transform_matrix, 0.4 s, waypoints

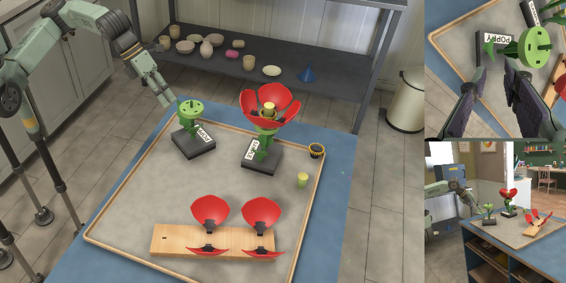R 649 237 145, 59 0 -81, 73 -43 53, 26. Base. Camera 1169 -475 816, -33 64 -70, 89 46 0
matrix: 0.350 0.729 0.588 0.649 0.901 -0.433 0.001 0.237 0.255 0.530 -0.809 0.145; gripper: 0.026
base: 0.000 0.000 0.000

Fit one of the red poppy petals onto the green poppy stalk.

matrix: 0.395 0.692 0.604 0.662 0.852 -0.522 0.040 0.125 0.343 0.499 -0.796 0.152
